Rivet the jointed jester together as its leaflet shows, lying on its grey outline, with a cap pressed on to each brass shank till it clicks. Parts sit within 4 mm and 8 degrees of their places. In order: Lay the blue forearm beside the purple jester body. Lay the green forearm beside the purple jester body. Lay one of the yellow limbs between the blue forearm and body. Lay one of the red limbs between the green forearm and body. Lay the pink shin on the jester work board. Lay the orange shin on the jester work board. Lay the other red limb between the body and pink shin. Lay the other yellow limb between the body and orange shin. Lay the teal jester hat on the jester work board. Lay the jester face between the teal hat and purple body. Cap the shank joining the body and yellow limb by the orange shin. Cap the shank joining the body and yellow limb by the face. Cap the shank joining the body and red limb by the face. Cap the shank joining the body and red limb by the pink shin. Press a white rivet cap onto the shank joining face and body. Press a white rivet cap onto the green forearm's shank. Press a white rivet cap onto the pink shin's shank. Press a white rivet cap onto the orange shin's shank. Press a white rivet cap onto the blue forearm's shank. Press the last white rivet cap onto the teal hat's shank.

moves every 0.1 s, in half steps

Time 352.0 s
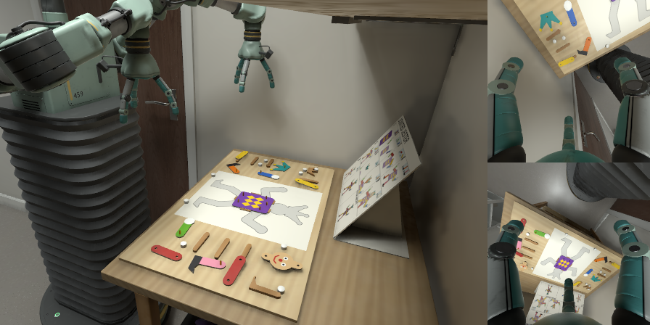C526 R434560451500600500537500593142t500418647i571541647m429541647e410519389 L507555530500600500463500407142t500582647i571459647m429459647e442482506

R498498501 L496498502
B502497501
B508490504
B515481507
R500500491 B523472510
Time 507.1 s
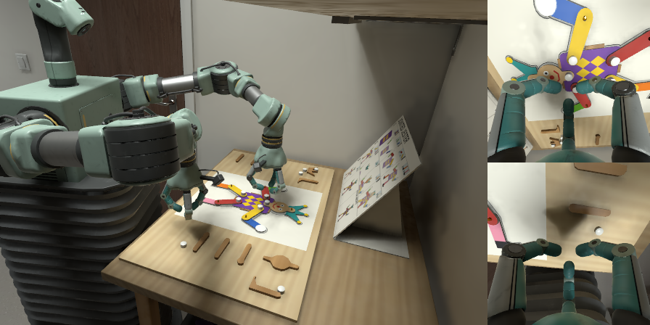C526 R466619418500600500431500428025t500479633i518510632m482511632e464543350 L523619451500600500400500497026t500521633i518490633m482489633e484546509

B501501495
B504504482
B508508465
B511512449
B513514440
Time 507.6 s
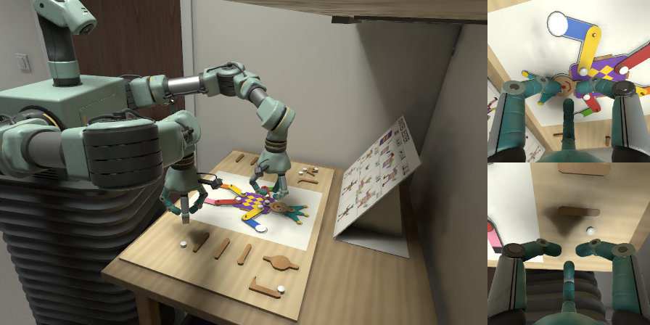C526 R466619413500600500425500434025t500479633i518510632m482511632e458543345 L525619440500600500400500506026t500521633i518490633m482489633e493546502

R499498503 B514515437
B513514441
B511511452
B507507468
hold
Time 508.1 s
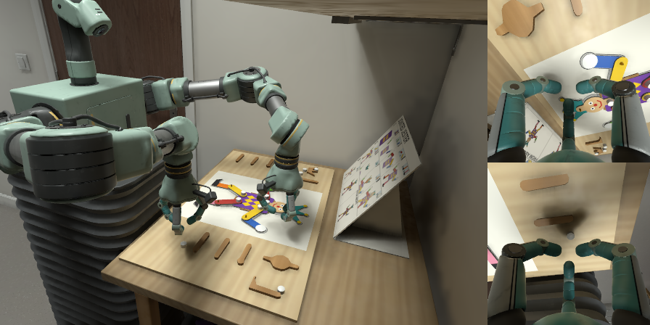C526 R465619403500600500414500450025t500479633i518510632m482511632e445543338 L529619419500600500403500525026t500521633i518490633m482489633e508546485

hold
hold
hold
hold
L502498504
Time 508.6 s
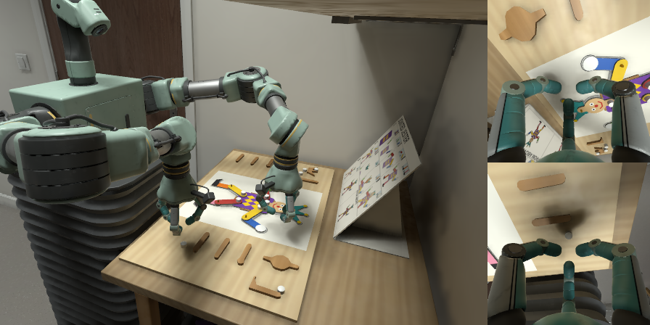C526 R465619403500600500413500450025t500479633i518510632m482511632e445543338 L529619418500600500403500525026t500521633i518490633m482489633e508546485

L503498516500504500500
L508498536500510500500
L517498558500516500500
L525500581500522500500
L533500602500530500500
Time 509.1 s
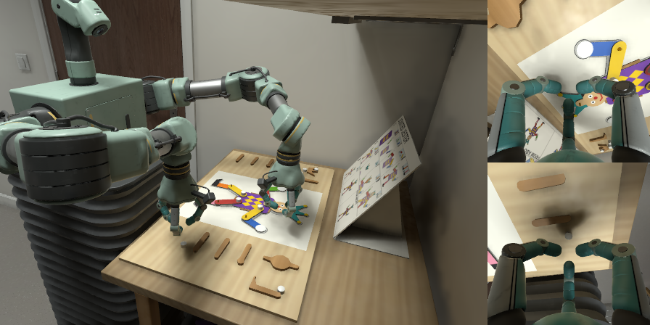C526 R465619403500600500413500450025t500479633i518510632m482511632e445543338 L531619427500600500406500533026t500521633i518490633m482489633e509547493

L539502619500538500500
L544502630500546500500
L544502634500550500500
L544502634500554500500
L543502632502556499500
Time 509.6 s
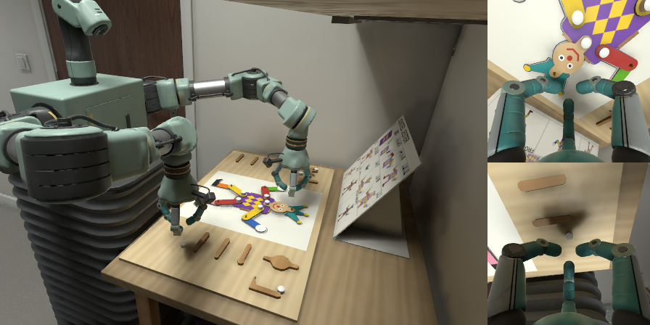C526 R465619403500600500413500450025t500479633i518510632m482511632e445543338 L541620454500600499422501563026t500521633i518490633m482489633e509552517

L543502632502556499500
L543502632502556499500
L544502634502558499500
L543504632502562499500
L542508626502566499500
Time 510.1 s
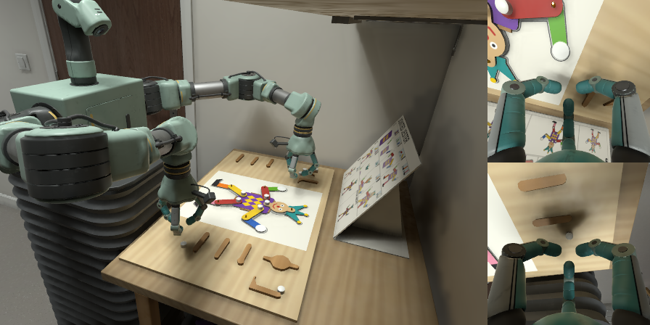C526 R465619403500600500413500450025t500479633i518510632m482511632e445543338 L551621483500600500456500590026t500521633i518490633m482489633e504558536

L538512617500566500500
L532516600500566500500
L525518581502560499500
L518522556502550499500
L509522533502536499500
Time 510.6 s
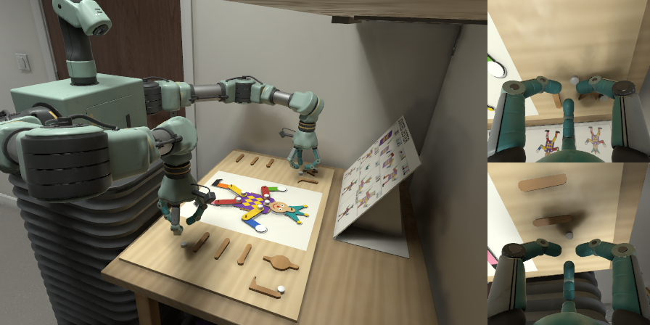C526 R465619403500600500413500450025t500479633i518510632m482511632e445543338 L558625505499600500501500600026t500521633i518490633m482489633e500564545

L502514514502522499500
hold
hold
hold
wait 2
L496496497
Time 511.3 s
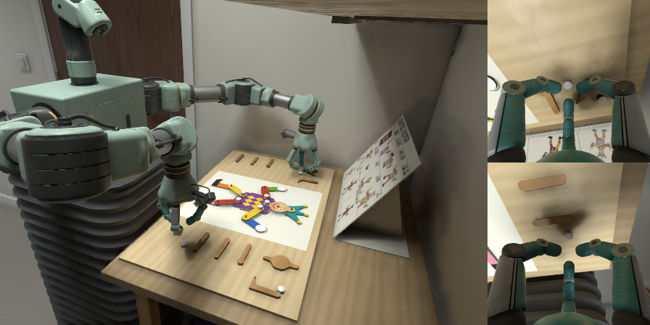C526 R465619403500600500413500450025t500479633i518510632m482511632e445543338 L559628507500600500511500599026t500521633i518490633m482489633e500566545

L496496495
hold
hold
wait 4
L499504498t500498499i498501499m502501499
L499512498497498499500t500494497i493504496m507504496
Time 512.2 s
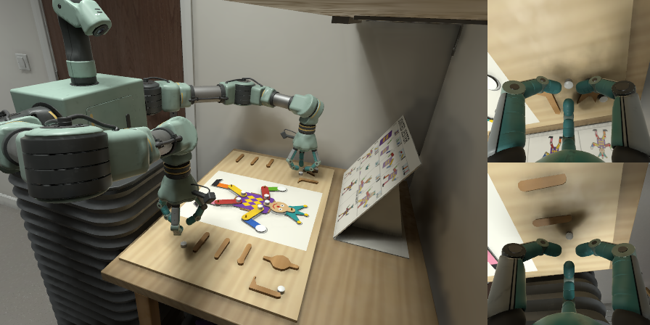C526 R465619403500600500413500450025t500479633i518510632m482511632e445543338 L559628506500600500511500599025t500521632i518490633m482489633e500566545

L499520498t500497499i497502498m503502498
L497522499t500494497i492504495m507505495
L497520499t500500501i499500501m501501501
L497514499t500502502i503498503m497499503
Lm496497504
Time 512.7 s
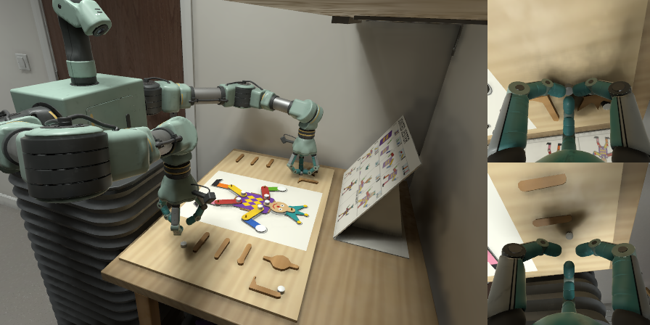C526 R465619403500600500413500450025t500479633i518510632m482511632e445543338 L559633506500600499510501599013t500516631i512493629m487493631e500568545

L496502500m497498502
hold
hold
hold
Lt500495500i496502500m504502500
hold
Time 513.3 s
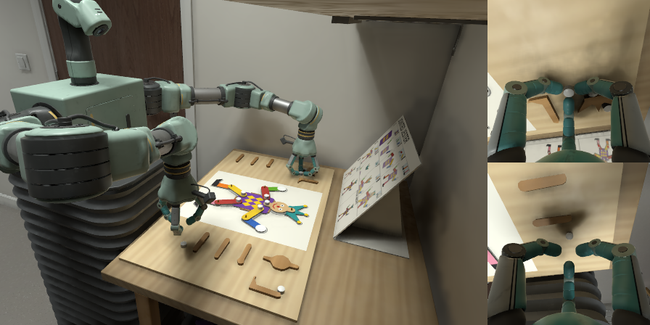C526 R465619403500600500413500450025t500479633i518510632m482511632e445543338 L559633506500600499510501599019t500517633i516491633m485491633e500569545

Lt500495500i495503500m504502500
Lt500496500i495503500m504503500
Lt500495496i492505494m508505494
Lt500488491i483510485m517510486
R497498499500498500500 Lt500484486i478513477m522513478
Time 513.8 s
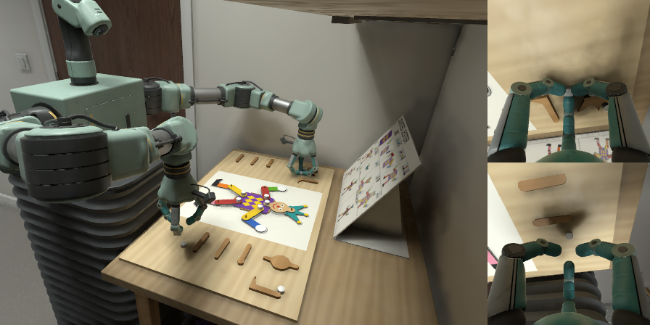C526 R465619403500600500413500450025t500479633i518510632m482511632e445543338 L559633506500600499510501599010t500512632i512493632m489494632e500568545

R499504498500490500500 L497496499i479512479
R502512499500482500500 L496492497t500485488
R504526498500478500500 L496480495
R503536496500480500500 L489466492502504499500
R501536497500486500500 L472458478502520499500
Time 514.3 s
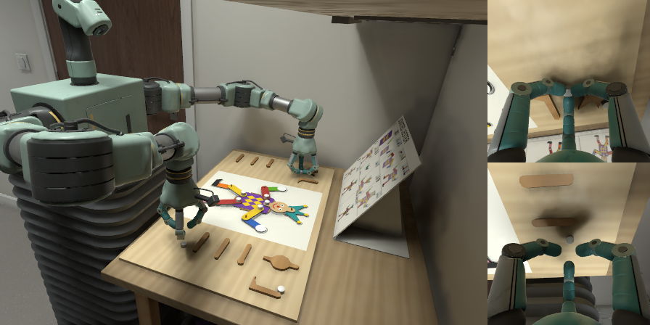C526 R466623403500600500420500440025t500479633i518510632m482511632e446545338 L559631506500600499510501599010t500512632i512493632m489493632e500567545

R499530498500492500500 L448458460500540500500
R497518499 L425468440500560500500
L410478427500572500500
L403486422500574500500
L401492421501574502500
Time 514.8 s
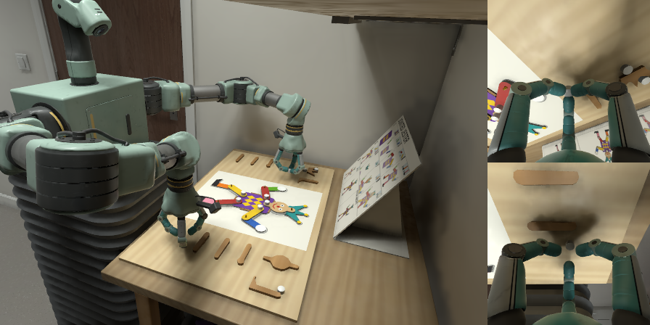C526 R466627403500600500422500437025t500479633i518510632m482511632e446548338 L544625493501600500550500586010t500512632i512493632m489493632e498565548

L403496422501576502500e511498481
L407500425501578502500
R497498499 L421500436500576500500
L437500450500568500500
L458500467500554500500
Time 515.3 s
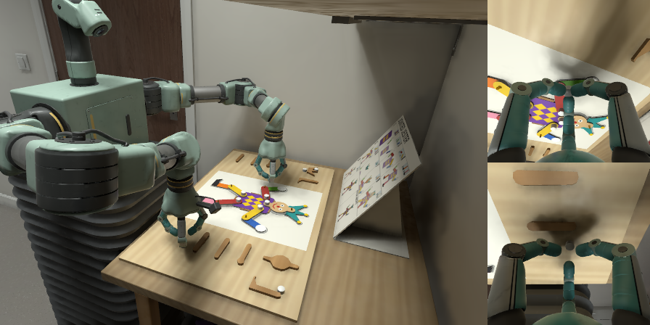C526 R466627403500600500422500438025t500479633i518510632m482511632e446548339 L526625478500600500589499546010t500512632i512493632m489493632e500566544

L473502480499540503500
L486500489499524503500
hold
hold
hold
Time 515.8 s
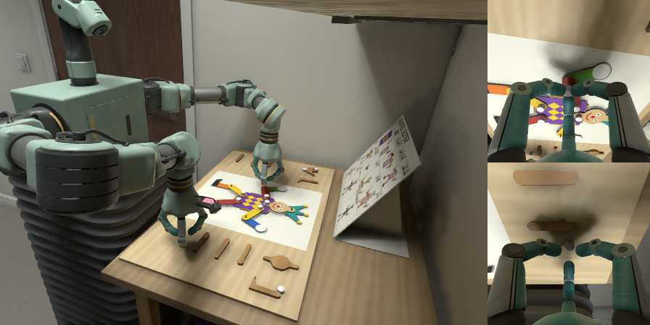C526 R466627403500600500422500438025t500479633i518510632m482511632e446548339 L522626476499600500596501528010t500512632i512493632m489493632e501567543

hold
hold
hold
R496498497
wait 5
Lt500486489i478512479m522512478
hold
hold
R497506499t500502499i498499499m502499499 L497506499
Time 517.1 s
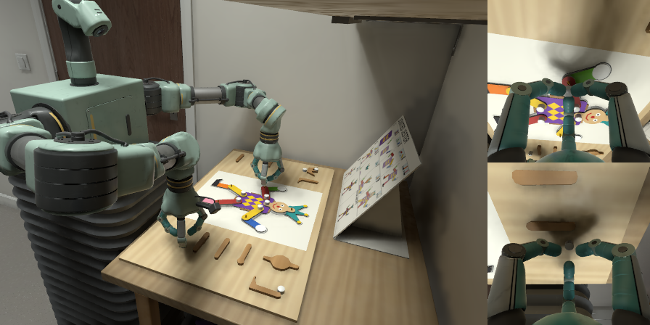C526 R466627402500600500422500438025t500479633i518510632m482511632e446548338 L523626476499600500596501529010t500512632i512493632m489493632e501567543

R496514497502498499500t500506497i493496496m507496496 L497514499
R496522497t500502499i497498499m503498499 L499518498
R499526498t500506498i493496496m507495496 L499516498
R497522499t500500501i500500501m500499501 L496512497
R497516499t500498502i503502503m497502503 L497510499
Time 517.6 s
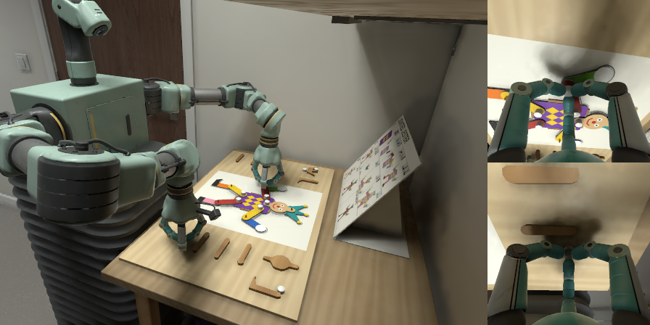C526 R466632402500600501422500437011t500485630i511506629m489506629e447551338 L523629476499600500596501529010t500512632i512493632m489493632e501569543

L497510499
R497502499i503502502m497502502 L497512499
L497512499
L497512499
L497518499
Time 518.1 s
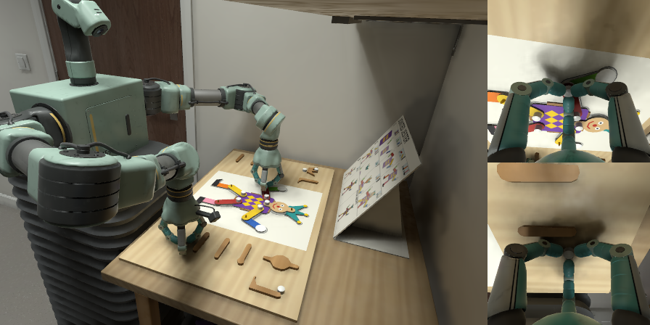C526 R466633402500600501422500437020t500482633i516509633m484509633e447552338 L523631476499600500596501529010t500512631i512493632m489493632e501571543

L497522499
hold
Lt500485489i479512481m521512481
hold
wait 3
R501498502 L496520502
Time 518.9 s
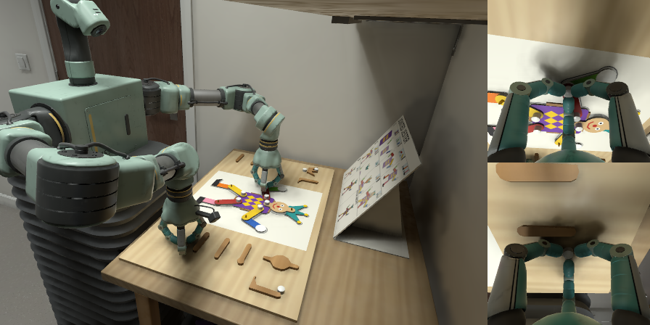C526 R466633402500600501422500437020t500482633i516509633m484509633e447552338 L523632475500600499596500528010t500512630i512493631m488493631e501571542

hold
hold
Rt500506500i496497500m504497500 L496510502t500492495i488507492m512507492
L496500502t500500501i499500500m501500500
Ri496497500m504497500 Lt500502500i501499500m499499500
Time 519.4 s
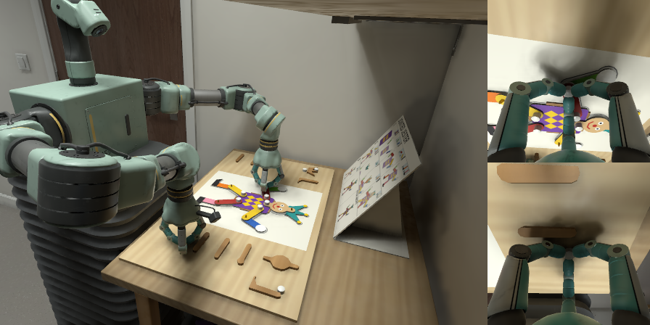C526 R466633402500600501422500437013t500486633i513507633m487507633e447552338 L523632475499600500596501528011t500513631i512493632m488493631e501571542

R500498500i495498500m502499500 L496500502t500503500i502499500m498499500
Rt500505496i491495494m509495494 Lt500504500i503498500m497498500
Rt500512491i483491485m517490485 Lt500505500i504498500m495497500
Rt500517486i478487477m523487477 Lt500505501i504498501m495497501
Rt500516487i479487478m522488478 L498492501
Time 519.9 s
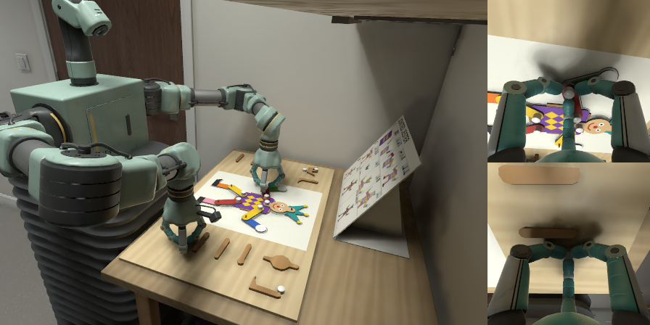C526 R466633402500600501422500437010t500488632i511507633m488507632e447552338 L523632476499600500596501529023t500520631i517490632m483490632e501571543

L499476503t500502501i502499501
R496496502 L505458506t500501501
R498480505 L525450524501494497500
R502462514500506500500 L550452545502488499500
R513454541500530500500 L575464570500482500500
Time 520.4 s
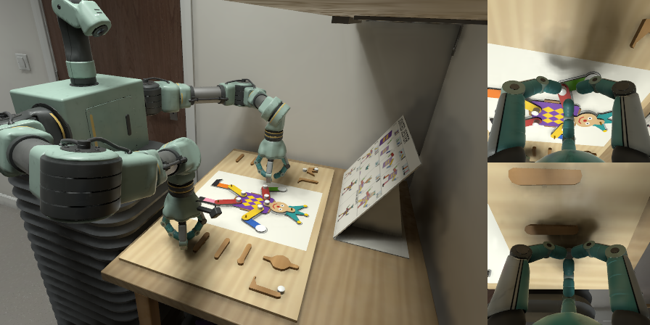C526 R467629404500600501421500439010t500488632i511507633m488507632e447551339 L528624481500600500595500532026t500521632i518490632m482489632e500567545

R525458572500560500500 L592474587500478500500
R535472603498586501500 L603486595500476500500
R542482622498598501500 L606492598500476500500
R546490629500600500500 L603500595500476500500
R546494631500600500500 L596504590501476497500
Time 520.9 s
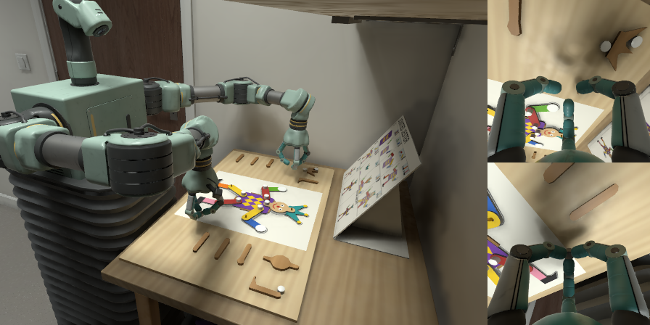C526 R476624427499600500400499499010t500488632i511506633m488507632e460552357 L551622501499600499587502549026t500521633i518490632m482489632e498566548

R544498625501602497500 L581508577501476497500
R538500617499604498500 L568512563501476497500
R530500596499600498500 L548516546501480497500
R524500573502588499500 L531520527502484499500
R515502546502568499500 L514514515
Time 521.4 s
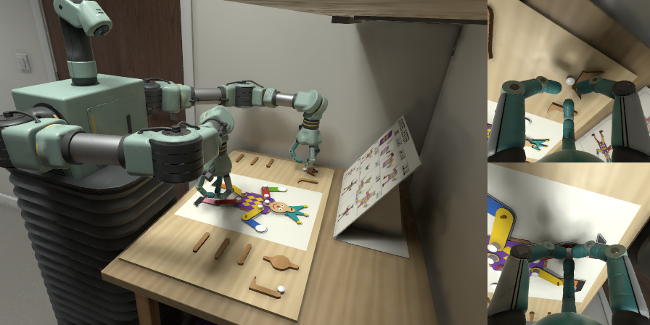C526 R484625449499600500425500566010t500488632i512506633m488507632e469559380 L564626513499600499579501562026t500521633i518490632m482489632e500568544

R508502527502550499500t500515488i478488477m522487479
R502502513502530499500 L497498499501498497500
hold
hold
hold
R499496498
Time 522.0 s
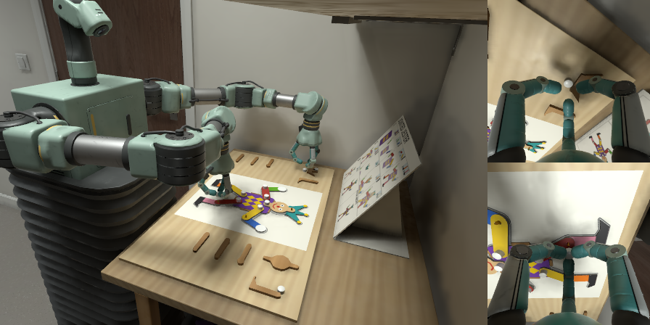C526 R484626452500600500438499578010t500488632i511506633m488507632e470562383 L564627514500600500578500563026t500521633i518490632m482489632e500569544

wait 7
R495498498
hold
hold
hold
hold
hold
hold
R498504496t500515489i478488476 L497504499t500498499i498501499m501501499
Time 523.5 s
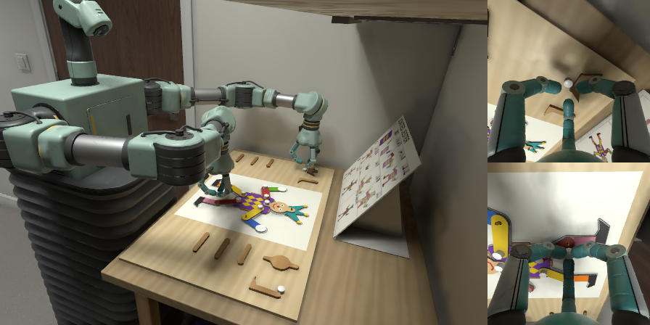C526 R484625452500600501437499578010t500488632i511506633m488507632e470562383 L564627514500600500578500563026t500521633i518490632m482489632e500569544

R497510495 L496510497t500493497i492505495m508505496
R497516495 L496520497t500498499i497502499m502502499
R496514497 L496522497t500494497i491505495m509505495
R497514499 L497520499t500500501i500500501m500500501
R497512499 L497512499t500496498i495503497m506503497
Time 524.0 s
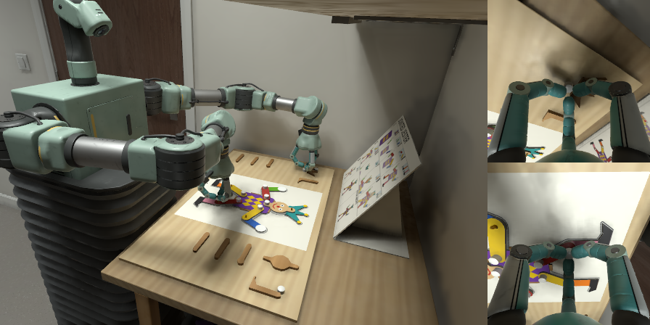C526 R484629451500600500438499578010t500488632i511507633m488507632e470564382 L564631513500600500578500563010t500515630i511494629m489494629e500571544

R497512499 L496506500t500503503i505497504m495497504
R497510499
R497512499
R497512499 Li503498502
R497516499 Lt500501500
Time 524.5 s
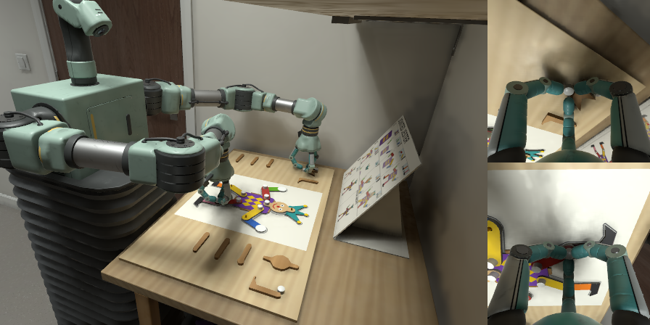C526 R484631451500600501437499578010t500488632i511507632m488507632e470565382 L564632514500600500578500563019t500518633i515491632m484491632e500571544

R497520499498500501500
R496520497
Rt500516489i478487480
hold
hold
hold
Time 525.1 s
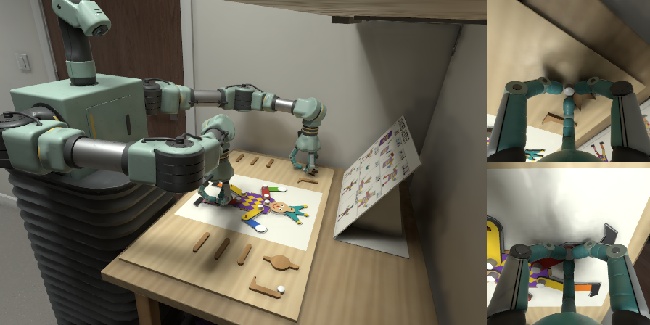C526 R485631451500600500437500578010t500488631i512507632m488507631e470566383 L564632514500600500578500563021t500518633i516491633m484491632e500572544

R496508497t500512492i483490486m518490486 Lt500496500i496502500m503502500
R496500497t500504497i493496496m507496496 Lt500495500i495503500m504502500
R496498497t500499500i501500500m500500501 Lt500495500m504502500
Rt500498500i502501500m498501500 Lt500496500i495503499m504502500
Rt500496500i503502500m497502500 Lt500496500i495503499m504503500
